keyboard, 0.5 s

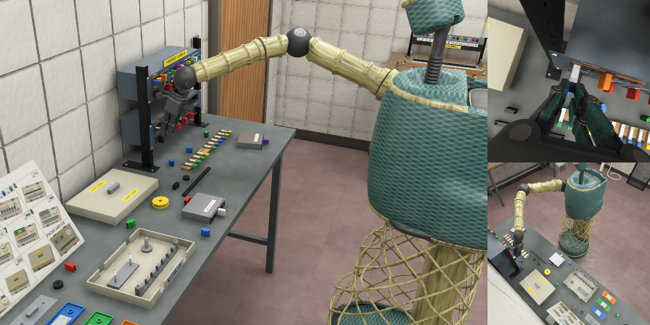R -272 800 1809, -32 94 11, 35 0 94, 12. Base. Camera 1851, 2 46 89, 100 -4 0

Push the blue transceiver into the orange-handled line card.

> d3 f1 s1 z15
